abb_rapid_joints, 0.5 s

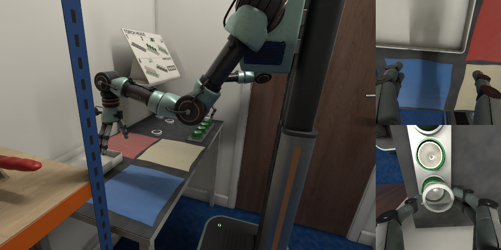R joints -19 47 109 44 -84 16, 337 -420 823, 0 0 -100, 100 -4 0, 54, tips 0 -37 146, 12 34 146, -12 35 147. L joints 25 0 81 0 -106 90, 544 237 875, 0 0 -100, 0 -100 0, 126, tips 0 75 145, 12 -74 147, -12 -74 147. Torso joints 780. Base. Camera 58 830 1216, 29 -89 -34, -95 -32 3
T_ROB_R: MoveAbsJ [-18.9,46.8,108.5,43.6,-84.0,15.5], vmax, fine, tool0;
T_ROB_R: g_MoveTo 54.1;
T_ROB_R: Set_thumb [0.0,-37.2,145.5];
T_ROB_R: Set_index [11.5,33.6,146.5];
T_ROB_R: Set_middle [-11.5,34.5,146.6];
T_ROB_L: MoveAbsJ [24.8,0.0,81.5,0.0,-106.3,90.0], vmax, fine, tool0;
T_ROB_L: g_MoveTo 126.1;
T_ROB_L: Set_thumb [0.0,75.2,145.4];
T_ROB_L: Set_index [11.5,-74.1,146.5];
T_ROB_L: Set_middle [-11.5,-74.1,146.5];
Set_torso [780.0];
Set_base [0.0,0.0,0.0];

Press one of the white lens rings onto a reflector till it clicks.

T_ROB_R: MoveAbsJ [-20.9,47.0,109.8,43.4,-83.1,16.5], vmax, fine, tool0;
T_ROB_R: g_MoveTo 39.6;
T_ROB_R: Set_thumb [0.0,-29.3,143.9];
T_ROB_R: Set_index [11.5,27.5,145.5];
T_ROB_R: Set_middle [-11.5,27.4,145.6];
